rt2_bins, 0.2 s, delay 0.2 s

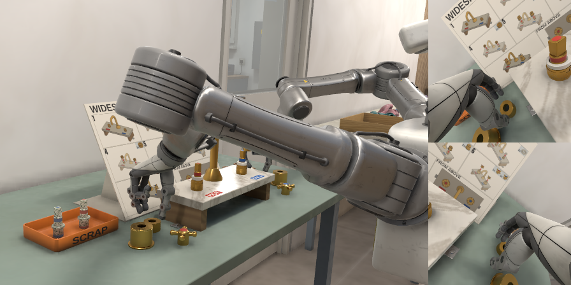R 598 -249 60, 0 0 -100, 100 0 0, 46, tips 14 20 134, 25 82 136, 7 82 135, -11 44 72. L 585 233 50, 0 0 -100, -100 0 0, 45, tips 14 -20 134, 26 -81 135, 7 -81 135, -11 -43 71. Base. Camera -112 996 428, 56 -80 -21, -81 -58 5

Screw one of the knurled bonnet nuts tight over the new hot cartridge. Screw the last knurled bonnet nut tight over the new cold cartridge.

0 136 118 123 128 128 128 142 128 128 128 128 128 128 128 128 128 128 128 128 128 128 128 128 128 128 144 128 128 128 128 128 128 128 128 128 128 128 128 128 128 128
